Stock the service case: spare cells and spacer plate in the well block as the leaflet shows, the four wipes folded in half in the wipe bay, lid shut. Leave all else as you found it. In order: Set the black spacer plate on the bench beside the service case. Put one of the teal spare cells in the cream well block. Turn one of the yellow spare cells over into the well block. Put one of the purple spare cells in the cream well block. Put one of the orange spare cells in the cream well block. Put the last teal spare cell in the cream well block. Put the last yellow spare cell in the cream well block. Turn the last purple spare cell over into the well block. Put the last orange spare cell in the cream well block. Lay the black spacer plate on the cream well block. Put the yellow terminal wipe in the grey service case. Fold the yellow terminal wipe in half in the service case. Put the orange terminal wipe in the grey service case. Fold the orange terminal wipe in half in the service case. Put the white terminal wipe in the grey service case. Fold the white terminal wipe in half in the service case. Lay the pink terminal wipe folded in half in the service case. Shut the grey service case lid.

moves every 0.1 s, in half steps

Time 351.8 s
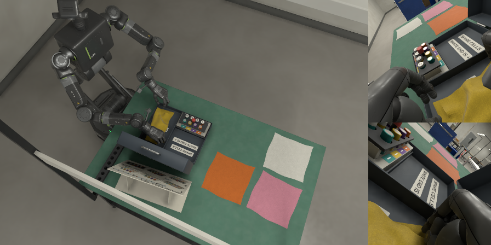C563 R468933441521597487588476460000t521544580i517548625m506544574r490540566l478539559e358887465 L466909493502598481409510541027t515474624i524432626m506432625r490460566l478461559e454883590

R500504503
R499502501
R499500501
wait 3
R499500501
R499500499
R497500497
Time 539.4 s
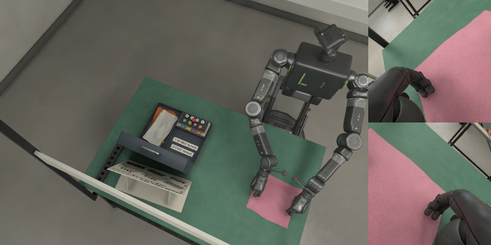C563 R612934362501600499459499409052t515513625i524580626m506580625r490540566l479539560e604872462 L657934338497600501556501583051t515486624i524420625m506420625r490460566l478461559e726869412

Rt500513500i500488500m500488500 Lt500488500i500512500m500512500
Rt501504500i499499500m500499500 Lt500496500i500501500m500501500
Rt501513498i499497499m500497499r500500498l500500498 Lt500489498i499504499m500504499r500499498l501500499
Rt502521496i499494498m500494498r500500497 Lt501482496i499507498m500507497r500500497l501500497
Rt502523495i499490498m500491498l501500497 Lt501480495i499510498m499510497
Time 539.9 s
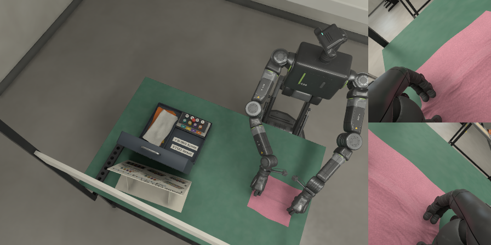C563 R612934363501600499459500409029t515524624i523568624m506570624r490540564l479539558e604872462 L657934338497600501556501583023t516470623i523432624m506432624r490460564l479461558e726869412

Rt502519496r500500497 L499500501t501486497r500500497
Rt501512497i500495499m499494499r500500497l501501497 Lt501493498i500505499m500505499r500500497l500500498
Ri500496499r500500497 Lt500496500i500504500r500500497l500500498
Rt500503500i500496500r500500497l500500498 Lt499513504i501496502m501496503r500500504l500500503
Rt499500501m500497500r500500497l500500498 Lm500495503r499499504
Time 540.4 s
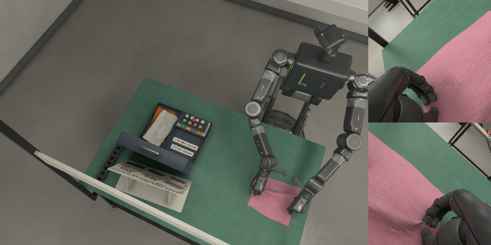C563 R612935362500600499459499409007t517540620i523561624m506563623r490540560l479540554e604873462 L657935337497600501556501583013t516465622i523437624m506436624r490460563l479461557e726870412

Rt499496502i500500501m500499501l500500498 Li501494502
Rt499495502r500501497l500501498 Lt499507501i501496501m500497501r500500502
R500498503t499495502r500501499 L500498503t499506501i500498500
Rr499502500 Lt499506501m500498501
Lt500506501m500498501
Rt500499500m500499500l500500501 Lt500505501i500501500
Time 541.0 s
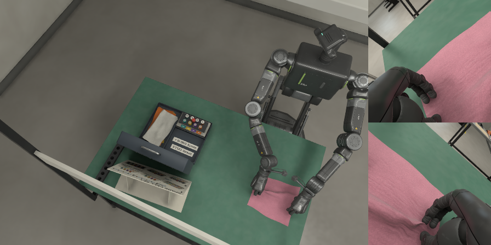C563 R612935362500600499459499409011t516536623i523561624m506563624r490542558l479541552e604873462 L656934337497600501556501583026t515474624i524432625m506433625r490460566l479461559e726869412

Ri501499500 Lt500505501m500498501
Rt500498501i501500501 Lt500506501i500499500m500497501
Rt500497501m500500501r500500501l501500501 L504496504497500500500t500512500i500493500m500490501
Rt500496502i500501501r500499502l501499502 L506494506t500519500i500488500m500483500
Rr500499503 L506492509496500501500t500518499i500489500m500487499
Rr500499503l500499503 L504492510496500501500t500507499m500495499
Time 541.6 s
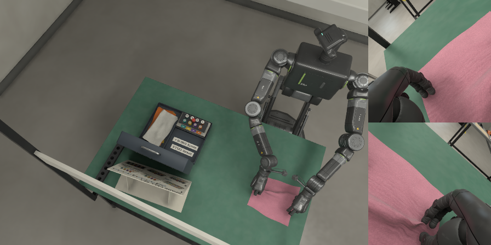C563 R612934362500600499459499409012t516535623i523560625m506563625r490541560l479540555e603873462 L657933338496600499556503583055t515491625i524422625m506418626r490460566l479461559e729870411

L506494511496500501500t500497500m500501500
Rm500499500r500500502l500500502 L504498513t500494500m500502500
Rr500500502 L504498510499500501500t500495500
Rl501500501 L503498509
L503498506
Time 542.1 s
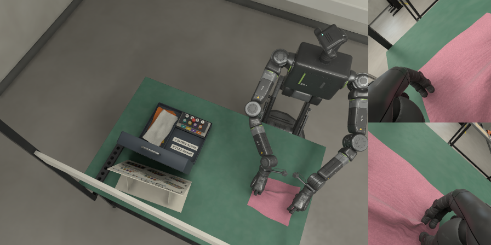C563 R612934362500600499459499409012t516535624i523561625m506562625r490541564l478540557e603873462 L658933340495600497556506582053t515487624i524420625m506419625r490460566l479461559e734871411

Rl500500501 L504500504
L501502504
Rr500499501 L500504503
L499504501
L500506503
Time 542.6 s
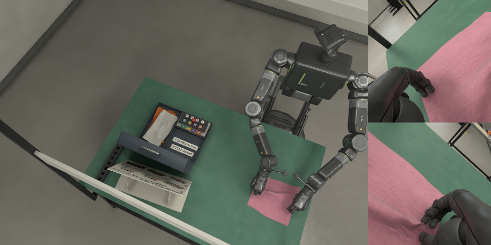C563 R612934362500600499459499409012t516535624i523561625m506562625r490540565l478540558e604873462 L659934340495600497556505582053t515487624i524420625m506419625r490460566l479461559e734871411

hold
Lt501499501
hold
Lt502499501
hold
Lt502499500
hold
L500508503501500499500
L500508503503500497500
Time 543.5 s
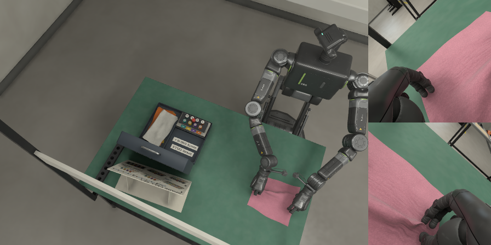C563 R612934362500600499459499409012t516535624i523561625m506562625r490540565l478540558e604873462 L658934341496600498556504582052t514487624i524420625m506419625r490460566l479461559e734871411

L500506503503500497500t502499500
L500506503503500497500
hold
Lt502499500
L500504503
Lt503499500
Lt502498500i500501500m500501500
Lt501493500i500507500m500506500
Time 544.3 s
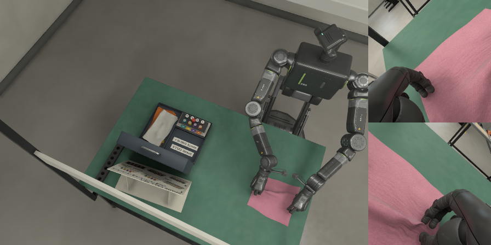C563 R612934362500600499459499409012t516535624i523561625m506562625r490540565l478540558e604873462 L659934340498600500557501582052t515487624i524420625m506420625r490460566l479461559e732870411

L499504501499500501500t500488500i500512500m500512500
L499506499i500512500m500512500
L499506496497500503500t501494500i500501500m500501500
Ri500499500 L497506494t501485498i499502499m500501499r500499498l500500498
L496506493496500501500t502477496i499506498m500505498r500500497
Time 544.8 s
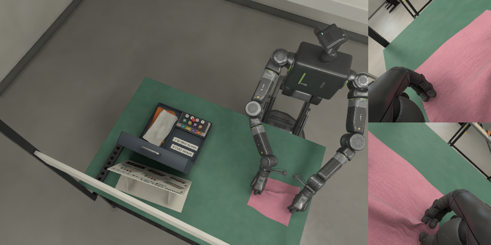C563 R612934363500600499459499409012t516535624i523561625m506562625r490540565l478540558e604873462 L658934340497600500557502582042t515487625i524430625m506429625r490460566l479461559e731870411

L496506493t502475496l501500497
L497506494494500503500i500506499r500500497
L497504497t501486497i500505499m500505499r500500497l501499498
L499504499t499507502i501495502m500497502r500500503l500500503
Lt499504501i500498501m500500501r500500503
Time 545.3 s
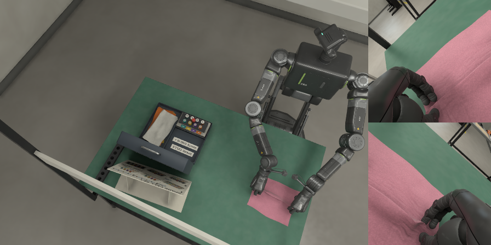C563 R612934363500600499458499409012t516534624i523560625m506562625r490540565l478540558e604872462 L657935338496600497557505582012t516465622i523438624m506437623r490460562l479460556e730871412

Rt499498500 Lt500497500i500501500m500503500r499499500l499500500
Lt500497500m500504499r500500497l500500497
R501498501 L501498501t500498501i500503500r500500497
Lt500498500i500502500m500502500r500500497l501499498
Lt500498500r500500497l501499498
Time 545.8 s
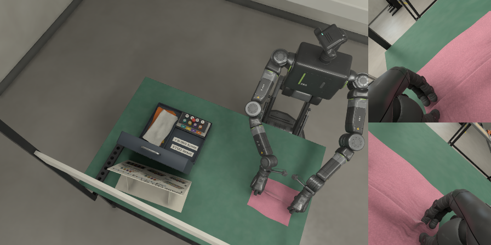C563 R612934362500600499458499409013t515533624i523560625m506562625r490540565l478540558e604872462 L657934338496600497557505582011t516465623i523439624m506438624r490460562l479460556e729871412

Lt500496499i500502500m500502500l500499498
Li500502500r500499497l500500498
Lt499507501i501495501m500495501r500500504l500501504
R500498503 Lt499511502i501493501m500493502l500500504
Lt499513502l500500504
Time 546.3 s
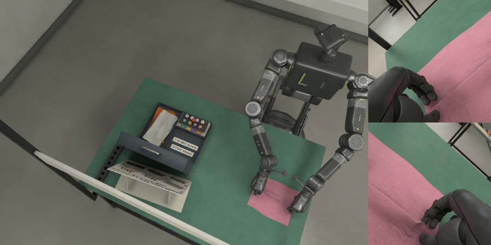C563 R612934362500600499458499409013t515533624i523560625m506562625r490540565l478540558e604872462 L657934338496600497557505582017t515467623i524435625m506435625r490460563l479460557e729871412

Lt499512502r500500502l500500502
Lt499511502r500500502
Lt499510502
Lt500510502r500500502l500500501
hold
Ll500501501
Lt500508501
Rt500503500i500499500m500498500 Lt500497500i500505500m500505500
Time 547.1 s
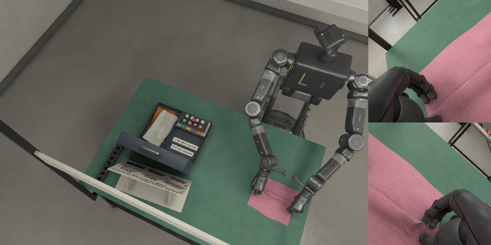C563 R612934362500600499458499409013t515533624i523560625m506562625r490540565l478540558e603873462 L657934338496600496557505582025t515474625i524434625m506434625r490460566l478461559e729870411

Rt501507499i500497499m500496499r500501498l501500499 L504504507t500495500
Rt501510497i499495498m500495498r500500497l501501498 L504502507t500495500m500506500
Rt501509497m500495498 L503502506t500495500i499505500m500506500
Ri499497499r500500497l501500498 L501502504t500495500i500505500m500506500
Rr500500497l500500498 L503502503t500495500i500505500m500506500
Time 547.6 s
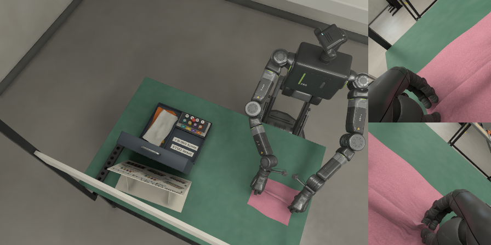C563 R612934363500600499458499409002t516540622i523557624m506558624r490540562l479540556e604873462 L657934338496600497557505582011t515469625i524442625m506443626r490460566l478461559e730871411

Rl500500498 L503502503t500494500i500505500m500506500
Rr500501497l500500498 Lt500493499i500505500m500506499
Rl500501498 Lt500492499i500505500m500506499
Rr500501497l500501498 Lt500497499i500506500m500506500
Rr500501498l500501498 Li499506499
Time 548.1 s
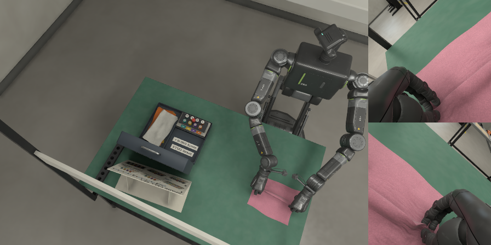C563 R612934363500600499459499409002t516540622i523557624m506557624r490541558l478541553e604873462 L657934339496600497557505582002t515466625i525447626m506450626r490460566l478461559e731871411

Rl500501498 Lt500495499i499504499m500501499
Rr500501499 Lt501489498i499503499m499503498r500500499
Rr500501499 Lt501485496i498504498m499504497r500500497l501499498
Lt501483495i498506498m499506497
Rr499501499 Lr500500497l501499497
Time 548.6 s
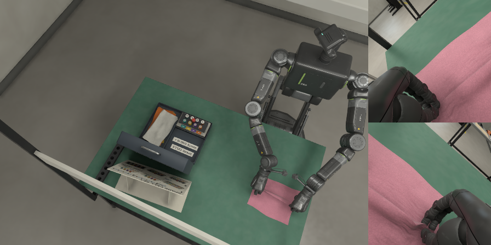C563 R612934363500600499458499409002t516540622i523557624m506557624r490542556l478542551e604873462 L657934339496600497557505582000t515460624i523452625m506452625r490460564l479460558e731871411

Lr500500497
Li499505498l500500498
Lm500504498r500500497l500500498
Ll500500498
Lm500503498
Lt500501500i501495501m501493501r500500501l500500501
R500496503 Lt500518501i501479502m501481502r500500502l500500503
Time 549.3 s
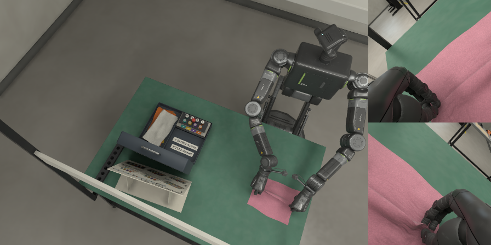C563 R612934362500600499459499409002t516540622i523557624m506557623r489543556l478542551e604873462 L657934338496600497557505582000t516458624i524449626m506451625r491460560l479460555e731871411

R500492503 L499498504t500524501i502469501m501471502r499499505
R500490500 L499496504t500530500i501473499m500478500l500500503
R500488500 L501494504t500527499i498485498m499483499r500499503
R500488503 L503492503t500521498r500500502
R501486504 L503488503t499512499i499499500l500501501
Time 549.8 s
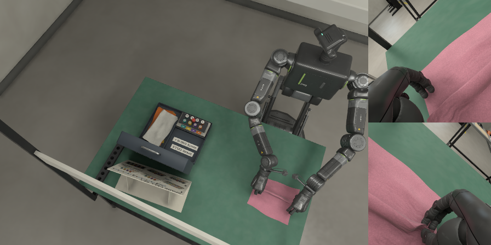C563 R612932362500600499458499409001t516541622i523557624m506557623r489543556l478542551e603872462 L657933339496600497557505582058t516494623i523419625m506421625r490459565l478460558e731871411

R500484503 L500486503t499498501
R501480501 L500486503501500499500t500492501
R501480501 L500488503t500492501l501500501
R501480501 L500486503
R501480501 L501486504503500500500
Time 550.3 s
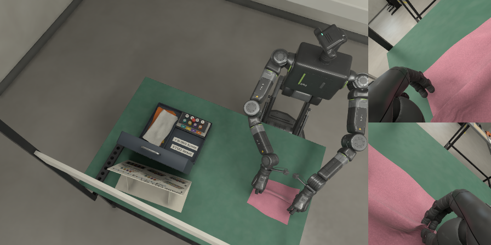C563 R612928362500600499458499409001t516541622i523557624m506557623r489543556l478542551e601870462 L657930339496600498557504582053t515488624i524420625m506420625r490459566l479461560e732869411

R503480503 L501486504t500499500
R503482503 L503486503
R501482501 L501486501501498499500
R500484500 L500490503
R499488501 L499492504
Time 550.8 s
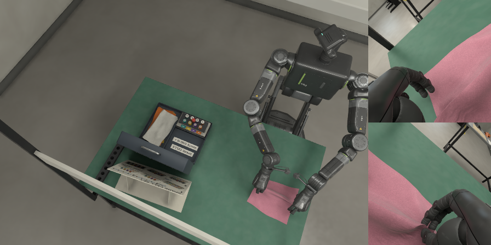C563 R613924362500600499458499409001t516541622i523557624m506557623r489543556l478542551e601869462 L657928339497600500556502583052t515487624i524420625m506420625r490459566l479461560e732868410

R500492503
hold
hold
Lt500499500i500501500
Lt500495500i500505500m500505500
L500498506501500499500
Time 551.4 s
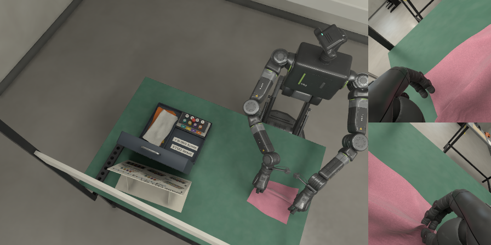C563 R613923362500600499458499409001t516541622i523557624m506557623r489543556l478542551e600868462 L658928339497600500556502583050t515486624i524421625m506421625r490459566l479461560e732868410

L499500507t500495500i500505500m500505500
L497502508503500497500t500499500i500501500m500501500
L498504510504500496500t500495500i499503500m500502500r500500499l500500499
L498504510t500501500i500501500m501500500r500500501l500501500
L498504510503500497500t500496500i500503500m500503500r500500499l500500499
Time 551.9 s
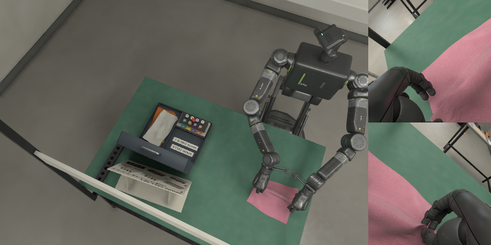C563 R612923362500600499458499409001t516541622i523557624m506557623r489543556l478542551e600868462 L657929341500600502556498583039t515481624i524426625m506426625r490460566l479461559e731868410

L500506508t500501500i501500500m500501500r500500501l500500501
L499506504503500500500t500499500i500499500
L500508503t500501500i500499500m500499500
L500508503
L503508503
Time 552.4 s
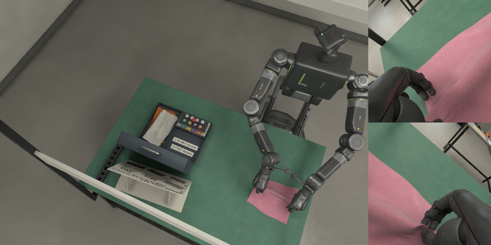C563 R613923362500600499458499409001t516541622i523557624m506557623r489543556l478542551e600868462 L657932342500600504556496583039t515480624i524426625m506426625r490460566l479461560e729869411

L501508501501500499500
L501506501
L500504503
L500506503
hold
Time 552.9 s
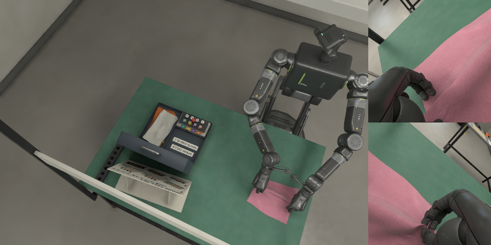C563 R613923362500600499458499409001t516541622i523557624m506557623r489543556l478542551e600868462 L657934341501600505556495583039t515480624i524427625m506427625r490460566l479461560e727869412

L501502504
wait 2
Lt500495500i500505500m500504500
hold
L503502506i500505500
Lt500496500i500506500m500504500
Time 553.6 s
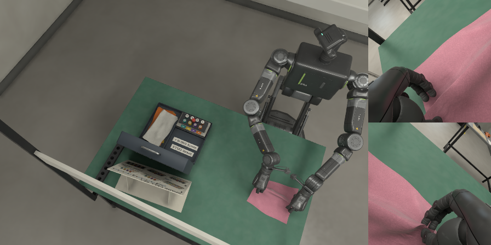C563 R612923362500600499458499409001t516541622i523557624m506557623r489543556l478542551e601868462 L657934341501600505556496583032t515476624i524429626m506429625r490460566l479461560e727869412

Lt500496500i500506500m500504500
Li500504499m500504500
Lt500496500i499501499m500504500
Lt500496500m500504500
Lm500504500
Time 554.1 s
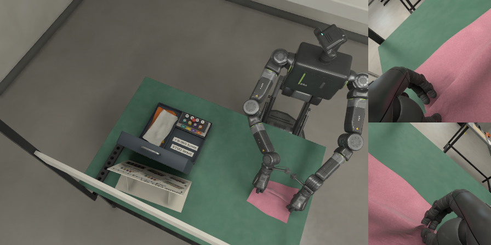C563 R612923362500600499458499409001t516541622i523557624m506557623r489543556l478542551e600868462 L657934342501600505556496583023t515471624i524431625m506435625r490460566l479461560e727870412

Lt500496500m500505500
hold
Lt500496500i500499500m500505500
Lt500496500m500505500
Lm500505500
